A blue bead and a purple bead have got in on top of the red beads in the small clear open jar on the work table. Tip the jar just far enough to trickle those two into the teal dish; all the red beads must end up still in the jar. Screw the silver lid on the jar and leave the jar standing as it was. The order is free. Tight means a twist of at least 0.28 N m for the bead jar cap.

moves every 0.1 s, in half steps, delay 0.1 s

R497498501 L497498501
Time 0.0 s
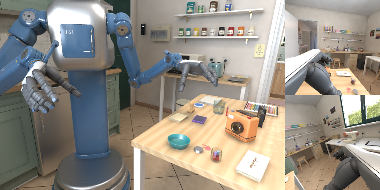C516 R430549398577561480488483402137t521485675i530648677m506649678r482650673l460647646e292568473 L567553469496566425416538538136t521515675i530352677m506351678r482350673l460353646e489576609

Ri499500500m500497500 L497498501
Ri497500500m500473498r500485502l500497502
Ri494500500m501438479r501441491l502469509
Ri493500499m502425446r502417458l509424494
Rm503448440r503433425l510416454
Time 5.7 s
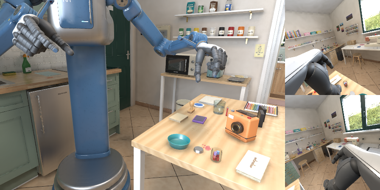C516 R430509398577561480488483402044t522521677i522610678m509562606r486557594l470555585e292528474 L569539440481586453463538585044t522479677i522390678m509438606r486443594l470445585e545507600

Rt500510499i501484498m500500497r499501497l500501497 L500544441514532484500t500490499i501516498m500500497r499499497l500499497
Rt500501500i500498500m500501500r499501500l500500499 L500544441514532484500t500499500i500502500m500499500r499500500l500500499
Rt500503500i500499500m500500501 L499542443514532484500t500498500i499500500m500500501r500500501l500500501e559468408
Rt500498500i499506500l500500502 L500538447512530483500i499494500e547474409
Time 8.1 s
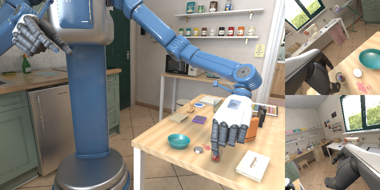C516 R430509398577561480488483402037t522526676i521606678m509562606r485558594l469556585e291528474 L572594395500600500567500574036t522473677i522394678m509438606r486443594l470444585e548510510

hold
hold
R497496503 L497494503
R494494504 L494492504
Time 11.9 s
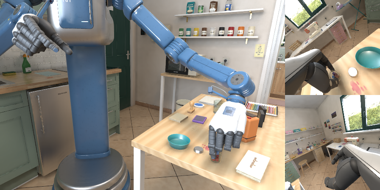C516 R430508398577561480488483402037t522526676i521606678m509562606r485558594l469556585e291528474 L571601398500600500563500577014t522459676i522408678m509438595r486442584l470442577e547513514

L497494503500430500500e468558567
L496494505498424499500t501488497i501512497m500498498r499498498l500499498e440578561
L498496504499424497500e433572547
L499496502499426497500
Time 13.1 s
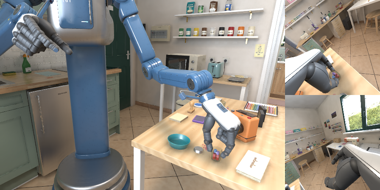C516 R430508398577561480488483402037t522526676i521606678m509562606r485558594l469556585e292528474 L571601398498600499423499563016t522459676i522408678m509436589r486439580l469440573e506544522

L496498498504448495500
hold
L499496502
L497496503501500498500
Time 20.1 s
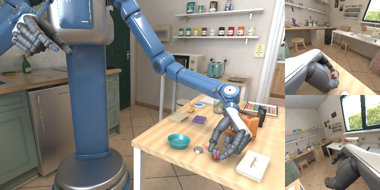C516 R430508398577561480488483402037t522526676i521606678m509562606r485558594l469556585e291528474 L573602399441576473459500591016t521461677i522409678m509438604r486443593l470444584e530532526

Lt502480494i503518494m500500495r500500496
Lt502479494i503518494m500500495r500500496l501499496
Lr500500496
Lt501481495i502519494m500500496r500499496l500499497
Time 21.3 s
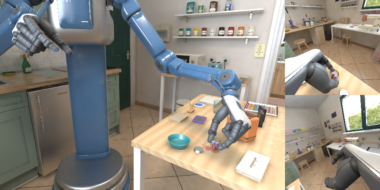C516 R430508398577561480488483402037t522526676i521606678m509562606r485558594l469556585e291528474 L570593402455589492464491593015t521459676i521409678m509436589r486441580l469441573e535530533

L474482514522516475500
L470486517520518474500
L469488521520520474500
L468492523520520474500
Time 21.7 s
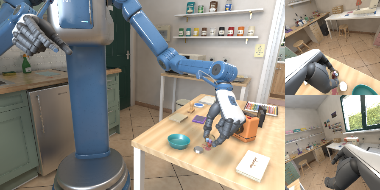C516 R430508398577561480488483402037t522526676i521606678m509562606r485558594l469556585e291528474 L566591406473596510473482595016t521459676i521409678m509436589r486440580l469441572e539527534

L467492525519520473500
L465494524517522472500
L464494526517522472500
L464496526517520472500
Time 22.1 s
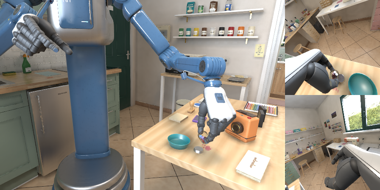C516 R430508398577561480488483402037t522526676i521606678m509562606r485558594l469556585e291528474 L560591411495597524482475595016t521459676i521409678m509436589r486440580l469441572e542525535

L464496527515520472500
L464498527513522471500
L464500527512522468500
L466502526512520468500
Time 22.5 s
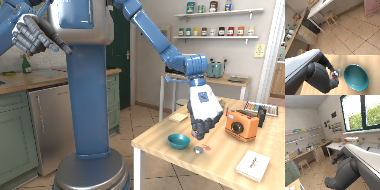C516 R430508398577561480488483402037t522526676i521606678m509562606r485558594l469556585e291528474 L555591417519593532490470595016t521459676i521409678m509436589r486440580l469441572e543524537

L466502526511518470500
L469504525510516467500
L468508523508516467500
L469508521508516467500
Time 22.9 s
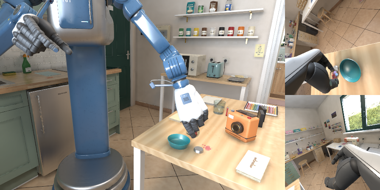C516 R430508398577561480488483402037t522526676i521606678m509562606r485558594l469556585e292528474 L550592422544583534493465594016t521459676i521409678m509436589r486440580l469441572e542525538

L473508521509514465500
L477508518507510464500
L479508512507508466500
L486504507505506469500
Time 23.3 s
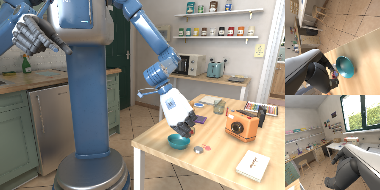C516 R430508398577561480488483402037t522526676i521606678m509562606r485558594l469556585e292528474 L547593425565568534492462592016t521459676i521409678m509436589r486440580l469441572e540527537

L489502504503504475500
L494500504502500486500
L497498503501500494500
L499496502501500498500
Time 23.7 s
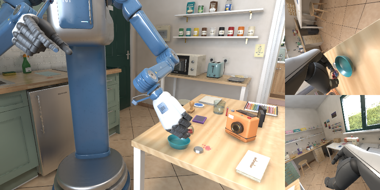C516 R430508398577561480488483402037t522526676i521606678m509562606r485558594l469556585e292528474 L546593426573560534489462592016t521459676i521409678m509436589r486440580l469441572e537529535

hold
hold
L490508502502500486500
L481518503503500473500
L476524500505500465500
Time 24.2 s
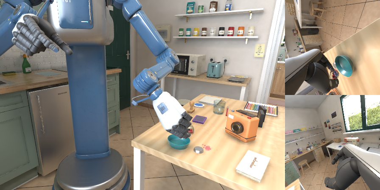C516 R430508398577561480488483402037t522526676i521606678m509562606r485558594l469556585e292528474 L546594426576555534486462591016t521459676i521409678m509436589r486440580l469441572e534531533

L483514499506500463500e462518459
L487508501504500467500e468512464
L491502500503502473500
L493500501501502483500
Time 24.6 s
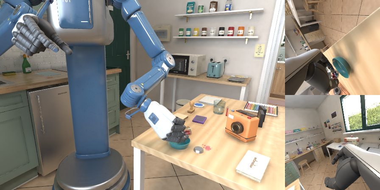C516 R430508398577561480488483402037t522526676i521606678m509562606r485558594l469556585e292528474 L544596426587534536477463590015t521459676i521409678m509436589r486440580l469441572e528533527

hold
hold
hold
hold
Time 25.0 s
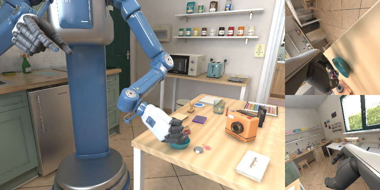C516 R430508398577561480488483402037t522526676i521606678m509562606r485558594l469556585e292528474 L543596426589530535476464590015t521459676i521409678m509436589r486440580l469441572e528534526

L499498502501500503500
L501496503499498513500
L505494502497498521500
L505492502497500521500
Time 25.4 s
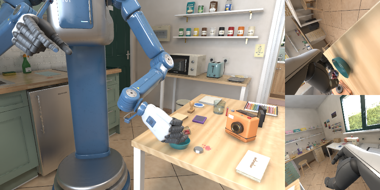C516 R430508398577561480488483402037t522526676i521606678m509562606r485558594l469556585e292528474 L543597426587534536477463590015t521459676i521409678m509436589r486440580l469441572e529533528

L503494503498500514500
L501496503
L500498500499500502500
hold
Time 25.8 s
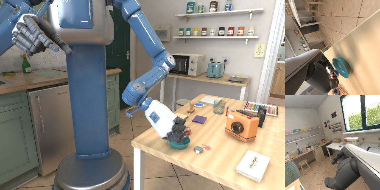C516 R430508398577561480488483402037t522526676i521606678m509562606r485558594l469556585e292528474 L544597426583542536480462591015t521459676i521409678m509436589r486440580l469441572e531532530

hold
hold
L495498502501500487500
L490500502503500475500
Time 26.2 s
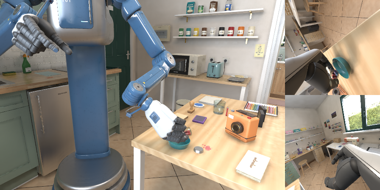C516 R430508398577561480488483402037t522526676i521606678m509562606r485558594l469556585e292528474 L544597426584542535480462591015t521459676i521409678m509436589r486440580l469441572e530532529

L488502501503500475500
L494500499502500486500
hold
hold
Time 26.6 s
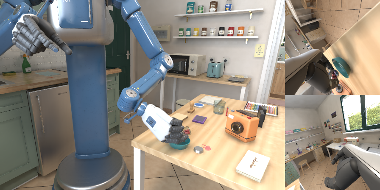C516 R430508398577561480488483402037t522526676i521606678m509562606r485558594l469556585e292528474 L543596426588530536475464590015t521459676i521409678m509436589r486440580l469441572e527534526

L498496504
hold
hold
L499498502
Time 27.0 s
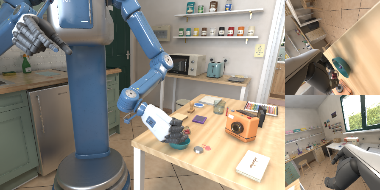C516 R430508398577561480488483402037t522526676i521606678m509562606r485558594l469556585e292528474 L543596426588530536476464590015t521459676i521409678m509436589r486440580l469441572e527534526

L502496501498500510500
L505494502497500521500
L507492503496500523500
L505494504497500516500
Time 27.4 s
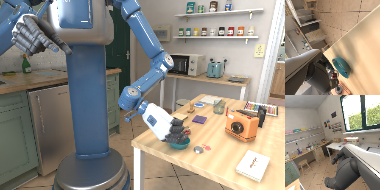C516 R430508398577561480488483402037t522526676i521606678m509562606r485558594l469556585e292528474 L544596426585538536479463590015t521459676i521409678m509436589r486440580l469441572e530533529

hold
hold
hold
R498512504500500496500 L498482499498492510500
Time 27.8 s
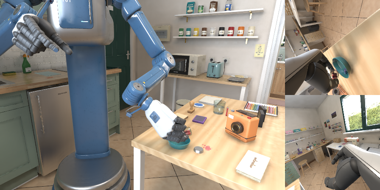C516 R430508398577561480488483402037t522526676i521606678m509562606r485558594l469556585e292528474 L544597426583542535481462591016t521459676i521409678m509436589r486440580l469441572e531532530

R499526506500502491500 L497464497497484521500
R499540508499504488500 L497452492494476528500
R500542509499504487500e496524549 L491452491493474530500e497498477
R500548509499504487500 L485454489491474529500
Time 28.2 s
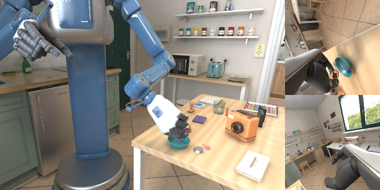C516 R430513398579558479486484402037t522526676i521606678m509562606r485558594l469556585e291531479 L543592425574552542477462590016t521459676i521409678m509436589r486440580l469441572e531532529

R501554507500504485500 L482456487491474529500
R500558509500504485500 L474460489490472528500
R500560509499504482500 L473460488488472527500
R500560511499506482500 L466464487488474527500
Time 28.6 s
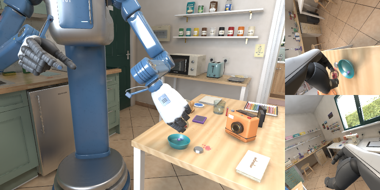C516 R431525400584549477482486403037t522526676i521606678m509562606r485558594l469556585e291538495 L538584423550571549467463587016t521459676i521409678m509436589r486440580l469441572e528533525

R500562511499506482500e522532573 L465466486486474527500
R502560510499506482500 L459470484484474526500
R503562508499504482500 L457472483484474526500
R502562510499504482500 L453476483482474525500
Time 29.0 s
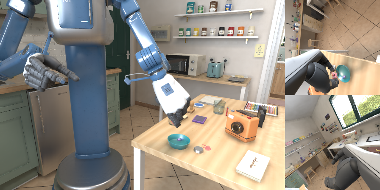C516 R432537401589538475478488403037t522526676i521606678m509562606r485558594l469556585e296544510 L529579420526584548459465584016t521459676i521409678m509436589r486440580l469441572e521537523

R500562509499506482500 L450478484481474522500
R502562510501506483500 L447482485479474521500
R502562510500506485500 L444482483479474521500
R503560508498506484500 L444486483478474521500
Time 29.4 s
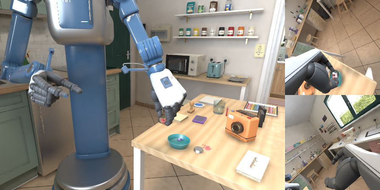C516 R433549402592527473474490404037t522526676i521606678m509562606r485558594l469556585e305550526 L518575415503592538449469580016t521459676i521409678m509436589r486440580l469441572e512542523

R503562508499506482500 L442488483478476519500
R506562507501506483500 L439492484477476518500
R506560507501506483500 L438492483475474517500
R508560506500506485500 L436496486473474516500
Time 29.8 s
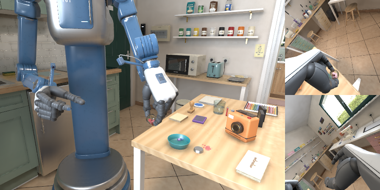C516 R434562403594516470471493405037t522526676i521606678m509562606r485558594l469556585e320553539 L505574410485596522440474575016t521459676i521409678m509436589r486440580l469441572e500547526

R508560506500506485500 L436498486474474514500e443522529
R511560505500506485500 L436500486473474512500e468514536
R512560503501506483500e588500524 L437502485473474512500e495506540
R517558501500504485500e586500513 L438506487471474511500e498506543
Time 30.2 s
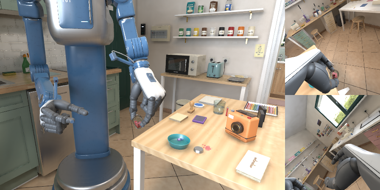C516 R436574404594505467467496406037t522526676i521606678m509562606r485558594l469556585e336553546 L492574406473596499429481567016t521459676i521409678m509436589r486440580l469441572e492550534

R523552502499504487500e573500498 L438508487471474511500i503518495r499499499e493508545
R530540496500504489500e555500485 L437508489469476510500e482510545
R533526491e540500474 L437508489468476508500e481508542
R534514487e528502471 L439510490468474508500e490504537
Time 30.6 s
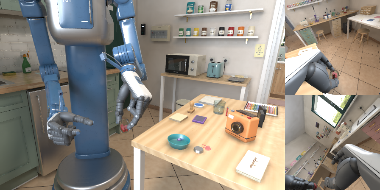C516 R442583404593496465465500407037t522526676i521606678m509562606r485558594l469556585e349554544 L480575402469592475419488557015t521459676i522409678m509436589r485439579l469440572e490552543

R534506489e519502471 L441512491469474506500e499502530
R531502490e516500474 L449512492470476504500e497502525
R526500490e514500478 L454512495472478503500e487502520
R521502492e513500480 L462508496475482502500e476504515
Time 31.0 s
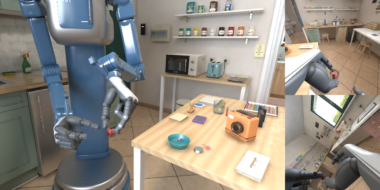C516 R448585401593496464464500407037t522526676i521606678m509562606r485558594l469556585e352554540 L469578398472583451410496544015t521459676i522409678m509436589r485439579l469440572e488552548

R516498494500500500500e510500483 L469506497480486500500e481504509
R510498498e505500489 L481504498489490500500e491502500
Re502500495 L494500499496496500500
hold
